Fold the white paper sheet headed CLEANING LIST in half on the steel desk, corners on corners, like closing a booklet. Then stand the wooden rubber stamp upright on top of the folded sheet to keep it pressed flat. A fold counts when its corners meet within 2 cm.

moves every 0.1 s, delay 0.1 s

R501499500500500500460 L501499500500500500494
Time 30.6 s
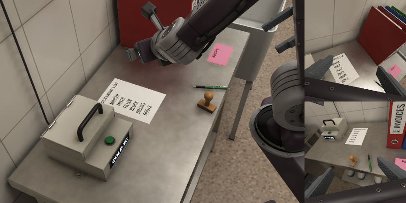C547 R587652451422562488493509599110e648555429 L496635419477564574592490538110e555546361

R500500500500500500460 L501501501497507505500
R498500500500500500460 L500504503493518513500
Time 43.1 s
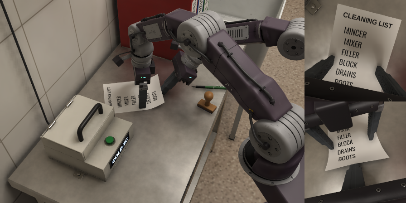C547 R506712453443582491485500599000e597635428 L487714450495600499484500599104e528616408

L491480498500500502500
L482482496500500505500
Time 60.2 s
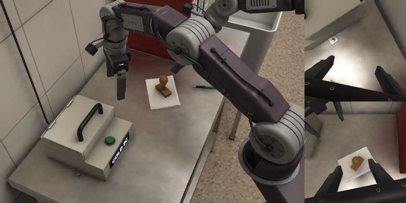C547 R516679454449586506511500599067e606605420 L468693441492600497463500593104e521615401

hold
hold
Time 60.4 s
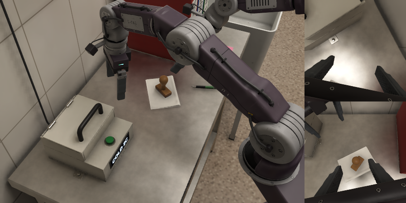C547 R516679454449586506511500599067e606605420 L468693441492600497463500593104e521615401

hold
hold
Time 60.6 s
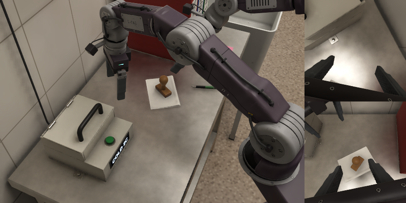C547 R516679454449586506511500599067e606605420 L468693441492600497463500593104e521615401

hold
hold
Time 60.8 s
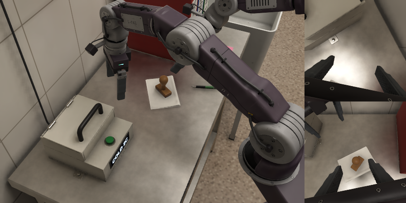C547 R516679454449586506511500599067e606605420 L468693441492600497463500593104e521615401

done
